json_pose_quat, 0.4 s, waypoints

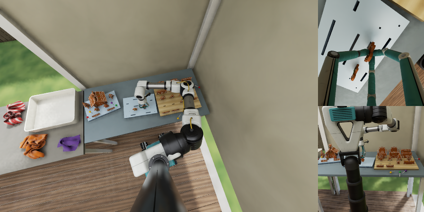R 471 -60 82, 0 0 -100, -97 24 0, 2, tips 0 -10 199, 5 4 198, -3 4 198. Base. Camera 28 -28 1185, 33 -14 -93, -40 -92 0
{"arm": {"position": [0.471, -0.060, 0.082], "rotation": [0.003, 0.618, -0.786, 0.000], "gripper": 0.002, "thumb": [0.000, -0.010, 0.199], "index": [0.005, 0.004, 0.198], "middle": [-0.003, 0.004, 0.198]}, "base": [0.000, 0.000, 0.000]}

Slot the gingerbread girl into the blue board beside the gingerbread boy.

{"arm": {"position": [0.472, -0.057, 0.068], "rotation": [0.000, 0.618, -0.786, -0.001], "gripper": 0.021, "thumb": [0.000, 0.009, 0.191], "index": [-0.016, -0.010, 0.186], "middle": [0.018, -0.012, 0.186]}}
